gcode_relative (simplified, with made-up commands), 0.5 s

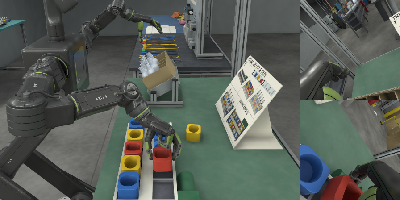R 422 -372 123, 2 -30 -95, 100 2 1, 53, tips 15 12 125, 23 81 126, 6 80 125, -10 42 56, -22 42 51. L 373 413 337, 30 10 -95, -89 -32 -31, 96, tips 15 12 123, 21 -106 124, 4 -106 125, -13 -107 122, -28 -104 102. Base. Camera 412 -1179 654, -3 92 -39, 100 2 -2

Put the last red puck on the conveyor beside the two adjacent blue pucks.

T1 G91 G1 X-1.6 Y-0.3 Z-12.2 A-0.2 B0.1 C-0.1 S38.6
T2 G91 G1 X0.3 Y0.0 Z-0.1
